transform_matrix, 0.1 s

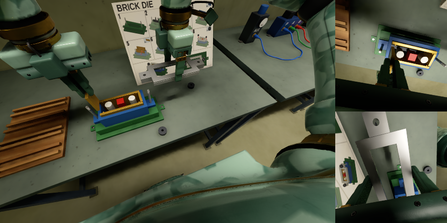R 468 -148 162, 0 0 -100, -100 -1 0, 80. L 440 106 180, -1 0 -100, 1 -100 0, 8. Base. Camera 181 -24 397, 50 -18 -85, -35 -94 0
right matrix: 0.008 -1.000 -0.001 0.468 -1.000 -0.008 0.003 -0.148 -0.003 0.001 -1.000 0.162; gripper: 0.080
left matrix: 1.000 0.008 -0.008 0.440 0.008 -1.000 -0.001 0.106 -0.008 0.001 -1.000 0.180; gripper: 0.008
base: 0.000 0.000 0.000

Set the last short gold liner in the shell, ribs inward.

right matrix: 0.008 -1.000 0.000 0.468 -1.000 -0.008 0.003 -0.148 -0.003 0.000 -1.000 0.165; gripper: 0.070
left matrix: 1.000 0.008 0.005 0.439 0.008 -1.000 -0.002 0.106 0.005 0.002 -1.000 0.180; gripper: 0.000
